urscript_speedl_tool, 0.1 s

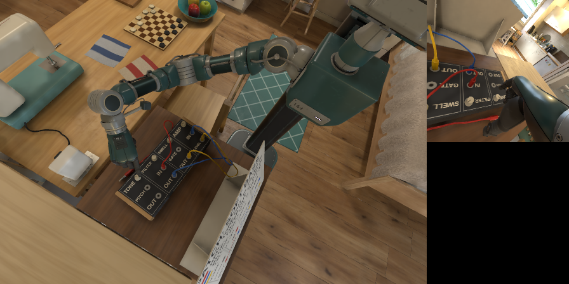R -174 692 201, 6 100 -8, 32 -9 -94, 64, tips 15 -7 124, 15 100 125, 7 44 74, -10 40 66, -21 39 59. Base. Camera 796, 13 92 37, 99 -13 0

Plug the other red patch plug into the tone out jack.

speedl(in_tool([-0.051, -0.029, 0.010, 0.00, -0.57, -0.42]), a=5)
rq_move(86)
set_thumb([0.000, 0.000, 0.000])
set_index([0.000, 0.000, 0.000])
set_middle([0.000, 0.000, 0.000])
set_ring([0.000, 0.000, 0.000])
set_little([0.000, 0.000, 0.000])
set_base([0.000, 0.000, 0.00])
